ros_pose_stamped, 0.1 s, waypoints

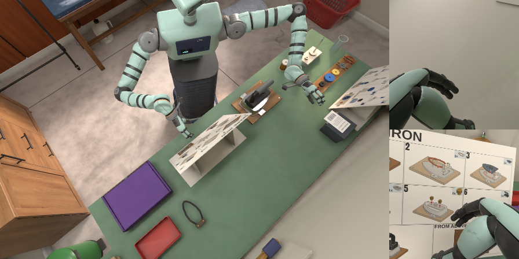R 562 -98 141, 0 57 -82, 100 0 0, 58, tips 13 4 105, 18 75 105, 3 74 105. L 569 540 194, 78 37 -51, -55 1 -84, 48, tips 13 -9 104, 18 -70 105, 3 -70 105. Base. Camera 937 -101 1078, -36 2 -93, 18 98 -5
right_pose: {position: {x: 0.5620, y: -0.0982, z: 0.1407}, orientation: {x: -0.675, y: -0.675, z: -0.212, w: 0.209}}
right_gripper: {position: 0.0579}
right_thumb: {thumb_x: 0.0127, thumb_y: 0.0042, thumb_z: 0.1050}
right_index: {index_x: 0.0181, index_y: 0.0750, index_z: 0.1055}
right_middle: {middle_x: 0.0034, middle_y: 0.0744, middle_z: 0.1055}
left_pose: {position: {x: 0.5686, y: 0.5403, z: 0.1937}, orientation: {x: -0.670, y: 0.551, z: -0.213, w: 0.449}}
left_gripper: {position: 0.0477}
left_thumb: {thumb_x: 0.0128, thumb_y: -0.0094, thumb_z: 0.1041}
left_index: {index_x: 0.0181, index_y: -0.0698, index_z: 0.1055}
left_middle: {middle_x: 0.0035, middle_y: -0.0698, middle_z: 0.1048}
base: {forward: 0.0000, left: 0.0000, turn_left: 0.000}

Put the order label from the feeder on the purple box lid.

right_pose: {position: {x: 0.5615, y: -0.0987, z: 0.1406}, orientation: {x: -0.675, y: -0.675, z: -0.212, w: 0.209}}
right_thumb: {thumb_x: 0.0129, thumb_y: 0.0040, thumb_z: 0.1050}
right_index: {index_x: 0.0184, index_y: 0.0742, index_z: 0.1061}
right_middle: {middle_x: 0.0035, middle_y: 0.0742, middle_z: 0.1055}
left_pose: {position: {x: 0.5684, y: 0.5623, z: 0.1756}, orientation: {x: -0.692, y: 0.521, z: -0.220, w: 0.448}}
left_gripper: {position: 0.0471}
left_thumb: {thumb_x: 0.0126, thumb_y: -0.0094, thumb_z: 0.1040}
base: {forward: -0.0001, left: 0.0007, turn_left: 0.000}
